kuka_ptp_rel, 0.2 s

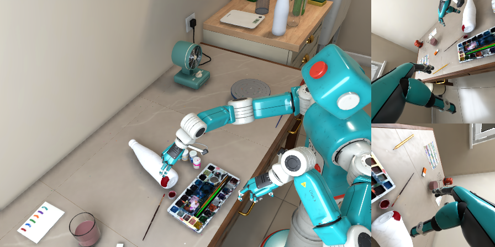R joints 84 16 -54 57 49 -70 -14, 525 -86 186, 22 -27 -94, 77 64 0, 63, tips 10 -8 81, 16 69 82, 4 70 83, -7 26 44, -14 26 39. L joints 91 53 -49 126 76 -103 55, 330 132 271, -1 0 -100, -98 17 1, 63, tips 10 8 81, 16 -69 82, 4 -70 83, -7 -27 44, -14 -26 39. Torso joints 306. Camera 547 554 966, -9 -72 -69, -98 19 -7

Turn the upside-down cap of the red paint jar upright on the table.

R: PTP_REL {A1 0.07, A2 0.48, A3 0.44, A4 1.56, A5 -0.46, A6 -0.70, A7 0.58}
L: PTP_REL {A1 0.41, A2 0.08, A3 0.39, A4 0.57, A5 0.20, A6 -0.30, A7 0.39}
SET_torso({t1 -19.5})
